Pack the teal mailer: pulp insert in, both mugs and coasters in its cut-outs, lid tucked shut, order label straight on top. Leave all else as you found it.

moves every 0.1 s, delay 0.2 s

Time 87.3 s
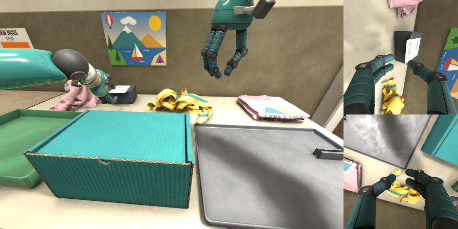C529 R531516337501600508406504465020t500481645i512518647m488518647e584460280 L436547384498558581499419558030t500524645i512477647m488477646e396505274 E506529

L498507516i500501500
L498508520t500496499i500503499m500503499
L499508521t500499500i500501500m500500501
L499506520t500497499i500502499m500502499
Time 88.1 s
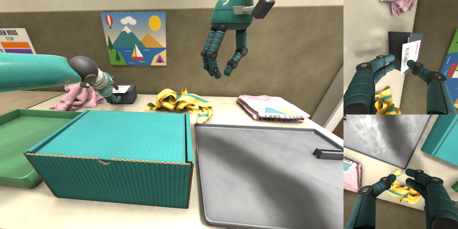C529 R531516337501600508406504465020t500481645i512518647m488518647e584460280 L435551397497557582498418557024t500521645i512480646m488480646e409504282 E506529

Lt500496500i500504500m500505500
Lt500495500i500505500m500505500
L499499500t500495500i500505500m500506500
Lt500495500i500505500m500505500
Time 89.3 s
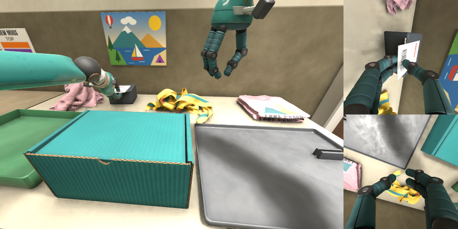C529 R531516337501600508406504465020t500481645i512518647m488518647e584460280 L435551400497557582498418557000t500511645i512493646m488494647e411503283 E506529

L500491499t500490496i500506497m500506497
L500481499t500489495i500507497m500507497
L500473499t500489495i500507497m500508497
L500468499i500507497m500508496
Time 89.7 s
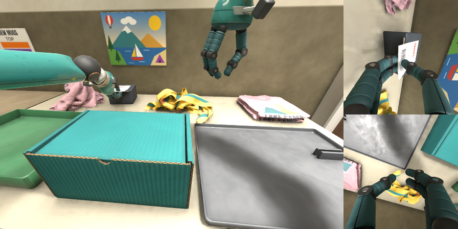C529 R531516337501600508406504465020t500481645i512518647m488518647e584460280 L435549399497557582498418557000t500508645i512494646m488494646e409502283 E506529

R500500500 L501467499t500489495i500508497m500509496
L503469497
L510469490
L518469481500501500500
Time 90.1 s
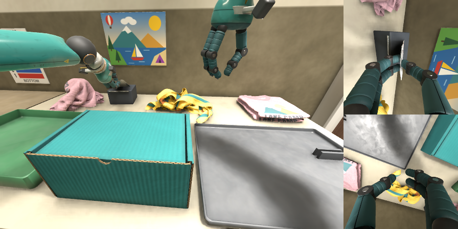C529 R531516337501600508406504465020t500481645i512518647m488518647e583460280 L435535399497557582498418557000t500508645i512495646m488495646e405497283 E506529

L526474471500502500500e486493495
L531480465
L534487462500502500500
L535492461
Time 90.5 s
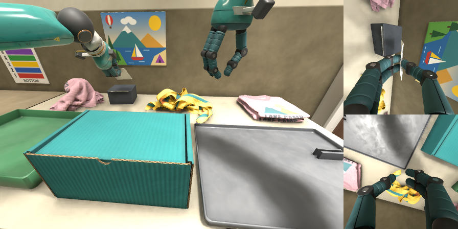C529 R531516337501600508406504465020t500481645i512518647m488518647e583460280 L444523389498557582499418557000t500508645i512495646m488495646e400494282 E506529

L535494461500502500500
L537494461
L537496461500502500500
L536498461499502500500
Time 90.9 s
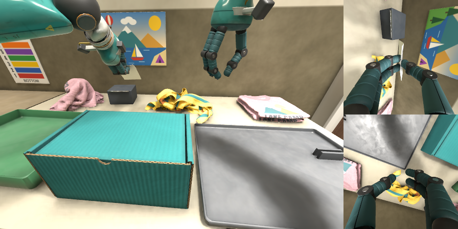C529 R531516337501600508406504465020t500481645i512518647m488518647e583460280 L459519372501557582501418557000t500508645i512495646m488495646e400497281 E506529

L536498461499502500500
L536497462500502500500e517505506
L537497461500502500500e518497510
L536496462500502500500e519485514
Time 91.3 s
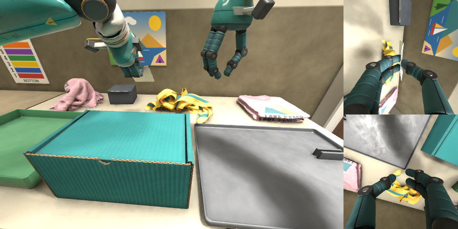C529 R531516337501600508406504465020t500481645i512518647m488518647e583460280 L476517354503557582502418557000t500508645i512495646m488495646e406500282 E506529

L534497464e520476517
L531497468500501500500e521472517
L522499476499501500500e518477513
L514498484e513483509
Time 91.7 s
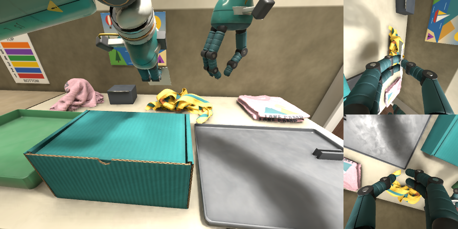C529 R531516337501600508406504465020t500481645i512518647m488518647e583460280 L491516338505556582504417556000t500508645i512495646m488495646e415491289 E506529

L507500492e507490505
hold
hold
hold
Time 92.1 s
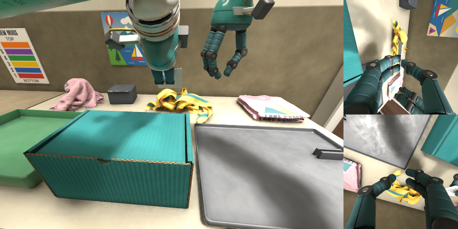C529 R531516337501600508406504465020t500481645i512518647m488518647e583460280 L496515332506557582504418557000t500508645i512495646m488495646e419486292 E506529

hold
hold
B497502500
B487509500
B473517500
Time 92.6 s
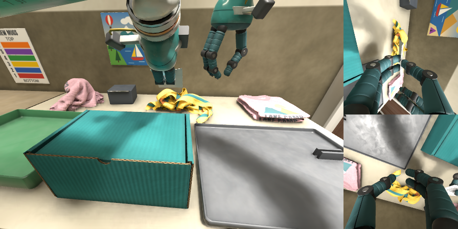C529 R531516337501600508406504465020t500481645i512518647m488518647e583460279 L496515332506557582504418557000t500508645i512495646m488495646e418486291 E506529

B462524500
B455528501
Li500508496m500507497 B455529501
B461525500
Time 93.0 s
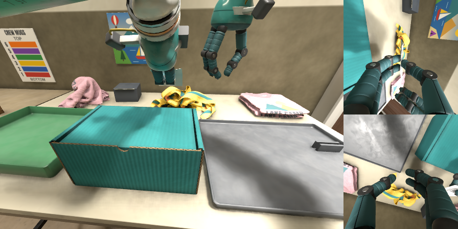C529 R531516337501600508406504465020t500481645i512518647m488518647e581460277 L496515332505557582504418557000t500508645i512495646m488495646e417486289 E506529

B471518500
B484510500
hold
hold
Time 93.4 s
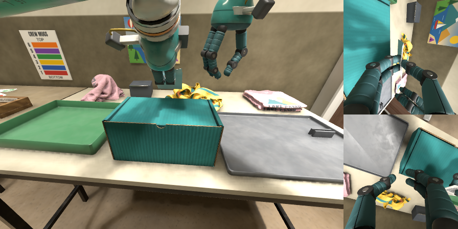C528 R531516337502600508406504465020t500481645i512518647m488518647e584460280 L496515332506557582504418557000t500508645i512495645m488495646e419487292 E506529

hold
hold
hold
hold
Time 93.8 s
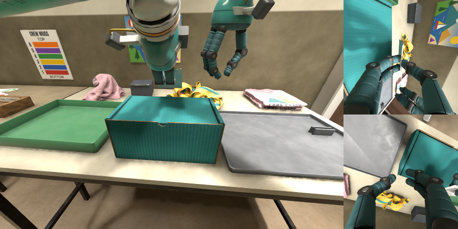C529 R531516337501600507406504465020t500481645i512518647m488518647e583460279 L496515332506557582504418557000t500508645i512495645m488495646e418486291 E506529

hold
hold
hold
hold
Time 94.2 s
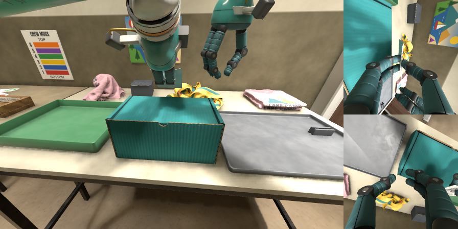C529 R531516337501600508406504465020t500481645i512518647m488518647e583460280 L496515332506557582504418557000t500508645i512495645m488495646e419486291 E506529

R490503501 L500506494500499500500e501497501
R478506503 L500513488e503495502
R469508503 L499517485500499500500e503494502
R464509504 L498518485499499500500e503494502
